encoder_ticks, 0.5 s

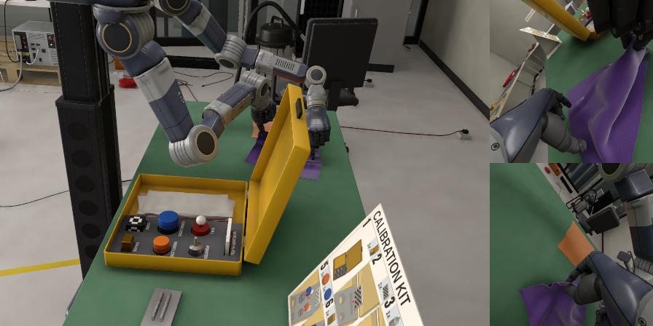R joints 4 33 -66 86 38 -59 -35, 392 149 92, 26 3 -97, -4 100 2, 0, tips 15 39 123, 17 52 125, 7 45 63, -10 43 56, -22 41 51. L joints 35 50 -66 49 87 -69 -92, 556 162 39, 10 -6 -99, -3 100 -7, 49, tips 15 -3 125, 15 -90 126, 6 -43 73, -10 -40 65, -22 -39 59. Torso joints 664. Base. Camera 427 -1230 771, -5 86 -50, 99 9 6
2090,2427,1293,3027,2478,1373,1652,0,15,39,123,17,52,125,7,45,63,-10,43,56,-22,41,51,2444,2612,1297,2607,3034,1260,1003,49,15,-3,125,15,-90,126,6,-43,73,-10,-40,65,-22,-39,59,664,0,0,2048

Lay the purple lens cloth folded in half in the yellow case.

2090,2427,1293,3027,2478,1373,1652,0,19,70,107,23,22,107,7,45,62,-11,43,56,-21,41,51,2410,2609,1290,2583,3007,1294,1015,47,15,-4,125,15,-89,126,7,-43,74,-10,-41,66,-21,-39,60,664,0,0,2048
